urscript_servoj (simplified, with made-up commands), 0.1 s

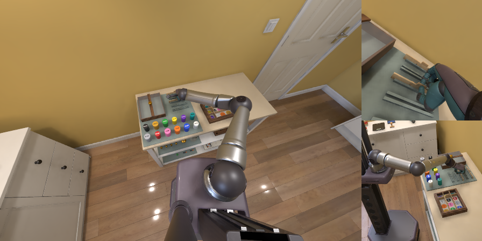R joints 20 93 71 79 -132 46 69, 691 206 31, 11 2 -99, 97 23 11, 0, tips 18 37 106, 19 52 108, 6 44 72, -10 40 64, -21 39 58. Torso joints 741. Base. Camera 11 157 811, 51 2 -86, 4 -100 0
servoj([0.3550, 1.6174, 1.2421, 1.3722, -2.2960, 0.8083, 1.1988])
rq_move(255)
set_thumb([0.018, 0.037, 0.106])
set_index([0.019, 0.052, 0.108])
set_middle([0.006, 0.044, 0.072])
set_ring([-0.010, 0.040, 0.064])
set_little([-0.021, 0.039, 0.058])
set_torso([0.741])
set_base([0.000, 0.000, 0.0000])

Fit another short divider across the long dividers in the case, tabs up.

servoj([0.3585, 1.5935, 1.2519, 1.3852, -2.2697, 0.8198, 1.1885])
rq_move(254)
set_thumb([0.021, 0.059, 0.091])
set_index([0.023, 0.031, 0.092])
set_middle([0.006, 0.044, 0.069])
set_ring([-0.010, 0.040, 0.061])
set_little([-0.020, 0.040, 0.056])
